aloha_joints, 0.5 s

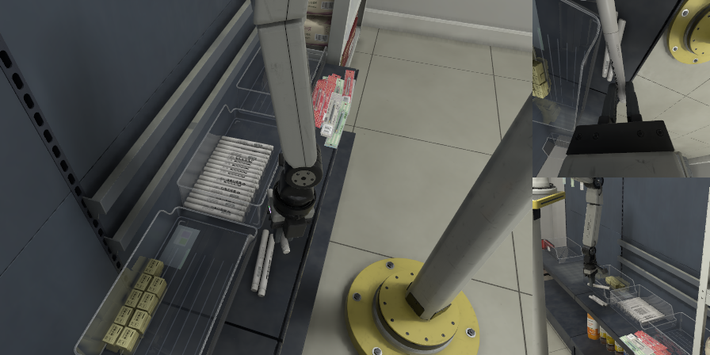R joints 28 106 85 1 -17 76, 359 -134 117, 9 -5 -99, -96 25 -10, 12. Camera 574 198 719, -31 -58 -75, -89 46 1
[0.491, 1.841, 1.484, 0.009, -0.290, 1.332, 0.18]

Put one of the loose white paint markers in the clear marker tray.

[0.686, 1.833, 1.382, 0.020, -0.178, 0.781, 0.00]
